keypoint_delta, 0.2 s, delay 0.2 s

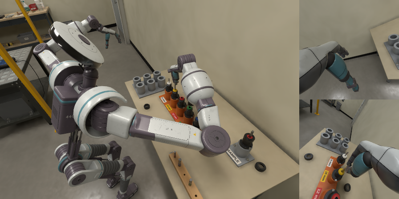R 112 681 905, -1 100 4, -20 -4 98, 0, tips 21 44 152, 25 69 155, 9 55 79. L -395 586 1424, 0 100 0, -75 0 -66, 119, tips 22 14 152, 30 -130 154, 6 -130 154. Camera 916, -7 68 73, 99 10 0

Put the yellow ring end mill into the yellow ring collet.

R500506500t501508498i502491497m500500500 L500500500
